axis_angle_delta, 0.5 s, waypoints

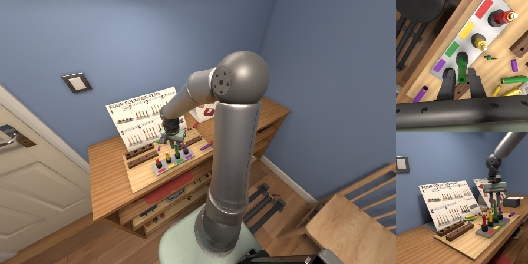R 436 -27 126, 0 0 -100, 72 69 0, 21. Base. Camera 1 107 689, 59 -37 -71, -53 -85 0

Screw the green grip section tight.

position: 0.0 0.0 0.0; rotation: 0.02 0.00 1.00 28.0; gripper: 0.8
base: 0.0 0.0 0.0
